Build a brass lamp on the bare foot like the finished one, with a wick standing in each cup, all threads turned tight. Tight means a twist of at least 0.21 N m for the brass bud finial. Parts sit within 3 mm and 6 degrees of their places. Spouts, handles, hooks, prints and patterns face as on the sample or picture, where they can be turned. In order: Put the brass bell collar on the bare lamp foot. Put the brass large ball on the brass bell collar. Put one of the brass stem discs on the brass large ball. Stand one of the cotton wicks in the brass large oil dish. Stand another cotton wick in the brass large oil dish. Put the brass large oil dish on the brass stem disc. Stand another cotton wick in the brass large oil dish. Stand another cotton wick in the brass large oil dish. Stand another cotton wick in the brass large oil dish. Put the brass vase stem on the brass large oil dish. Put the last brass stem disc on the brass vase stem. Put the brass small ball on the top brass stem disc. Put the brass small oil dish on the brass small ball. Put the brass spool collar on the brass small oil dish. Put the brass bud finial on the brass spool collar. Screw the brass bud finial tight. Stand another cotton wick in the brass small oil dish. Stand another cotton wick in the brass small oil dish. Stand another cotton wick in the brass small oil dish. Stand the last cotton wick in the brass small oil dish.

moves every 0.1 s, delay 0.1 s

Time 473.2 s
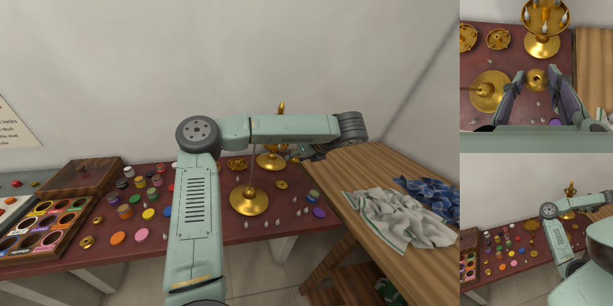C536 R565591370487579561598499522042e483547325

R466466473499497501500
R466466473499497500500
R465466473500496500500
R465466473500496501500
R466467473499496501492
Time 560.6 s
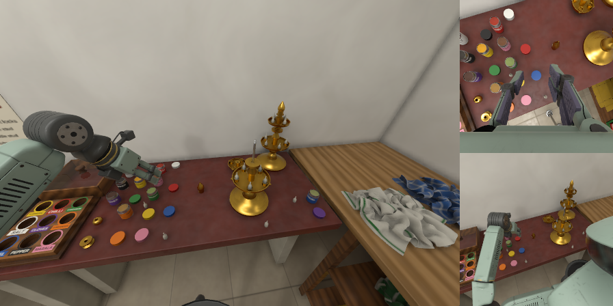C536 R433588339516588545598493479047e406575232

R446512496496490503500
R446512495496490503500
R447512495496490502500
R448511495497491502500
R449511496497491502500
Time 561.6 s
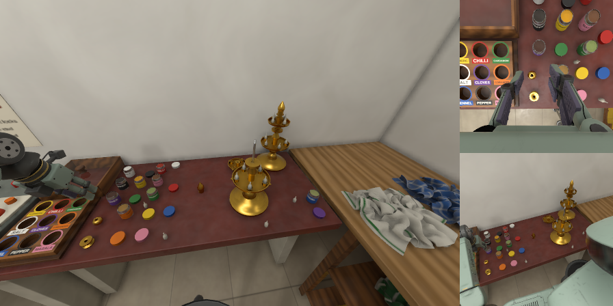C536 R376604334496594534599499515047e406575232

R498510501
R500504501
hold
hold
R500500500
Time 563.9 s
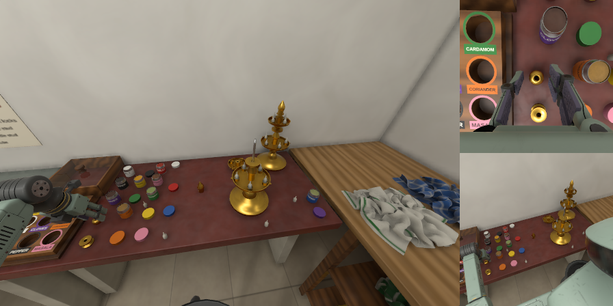C535 R375632332495594534599500516047e407590227

R500508500
hold
hold
hold
R500500500500500500475
hold
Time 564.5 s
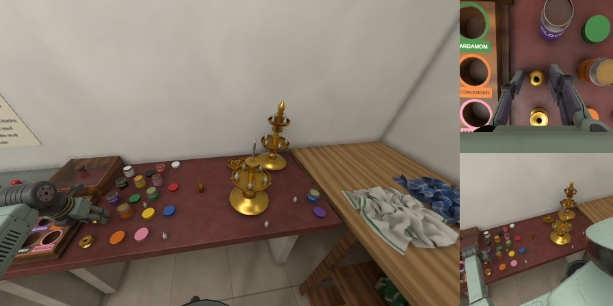C535 R375636332495594534599500516047e407592227

hold
hold
hold
hold
R500494500
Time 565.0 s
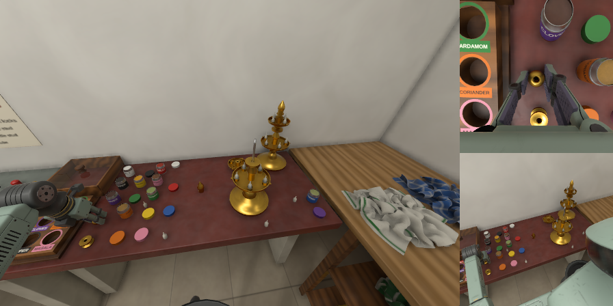C535 R375636332495594534599500516029e407592227

R500483500500500500492
R501468500
R502456500
R509451501
R520452502
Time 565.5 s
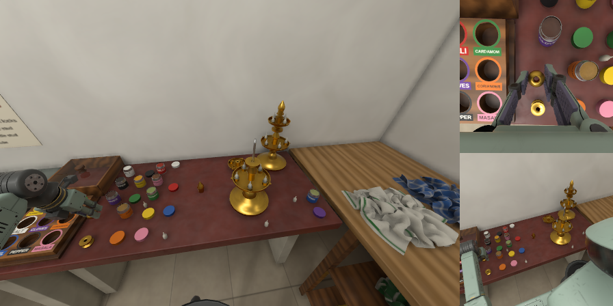C535 R375623332495594534599500516029e406585227

R533462503
R543472504e501486499
R547479504e500492502
R550481505e500490504
R550483505
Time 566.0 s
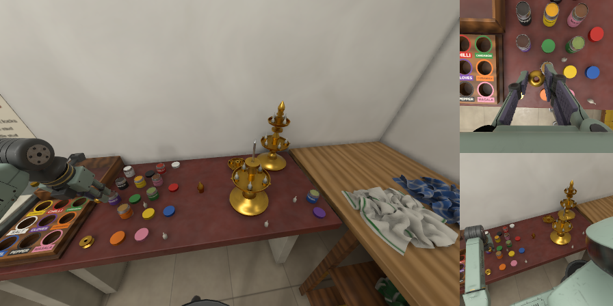C535 R394604334494594534599500517029e407576228

R551482505
R551481505
R552481505
R550482505
R551481505
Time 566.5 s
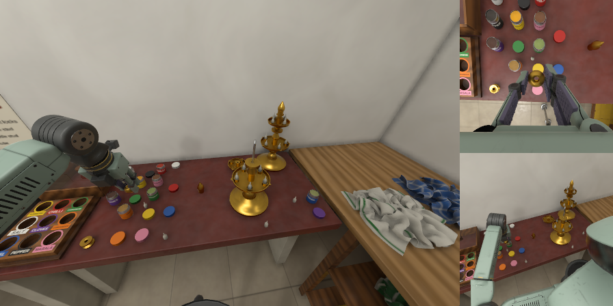C535 R422594336494594534599500517029e407567232

R551481505
R550482505
R550481505
R551481505
R550482505
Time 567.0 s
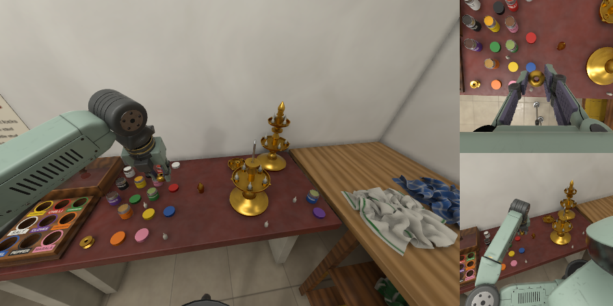C536 R450584339494594534599500517029e410554244

R550481505e511484536
R550481505e511490543
R549482505e515486540
R550482505e519487544
R551481505e523485542
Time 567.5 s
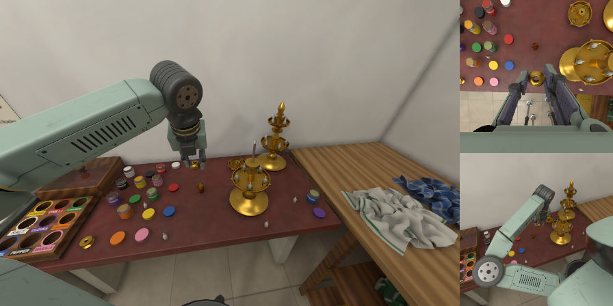C536 R478573341494594534599500516029e417544264

R551481505e527485543
R550481504e530487542
R549482505e532490542
R551481505e537489540
R546483508e537486531
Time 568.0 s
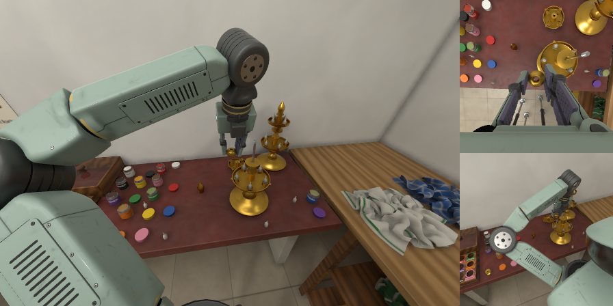C535 R506563344494594533599500516029e433536288

R541485513e536493531
R528490517e528501527
R511497517e514504515
R502500513
R499500507
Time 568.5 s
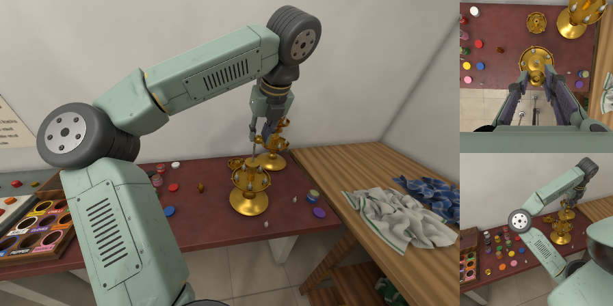C536 R524556351494594533599500516029e449533302

R500500504
hold
hold
hold
R498500508
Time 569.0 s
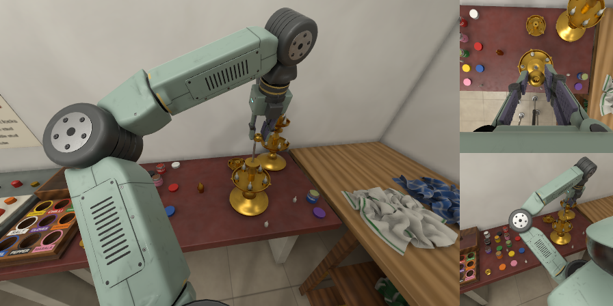C535 R524557353495594534599500516029e449534303

R497501515
R497502513
R499503507
R500504503
R500505501
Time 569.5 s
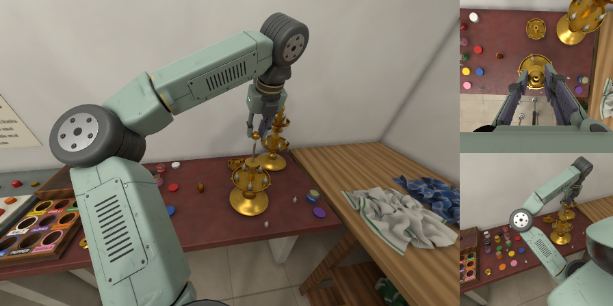C535 R523558358495594534599500516029e450534304

R499506500
R499507500
R500505500
hold
hold
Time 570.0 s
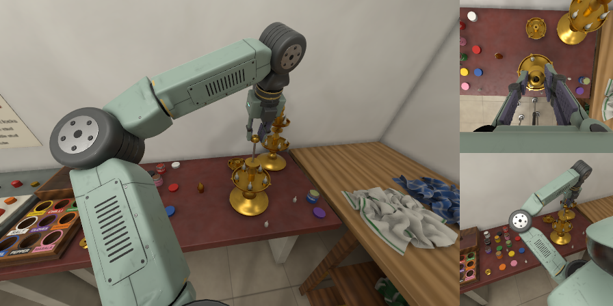C536 R523561359495594534599500516029e449536304

R500511499
R500524499
R500532500
R500535500e492517506
R500531500
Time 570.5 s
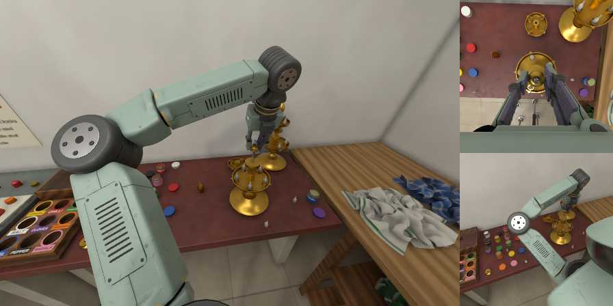C535 R523572358494594534599500516029e446539305

R500523500
R500515500
R500509500500500500512
R500504500
hold
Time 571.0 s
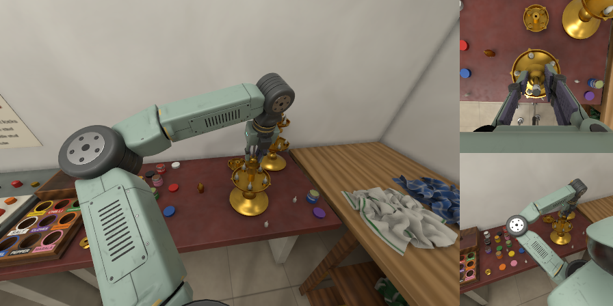C535 R523582358494594534599500516031e444545307

hold
hold
hold
R502490488
R504480476
R504473467
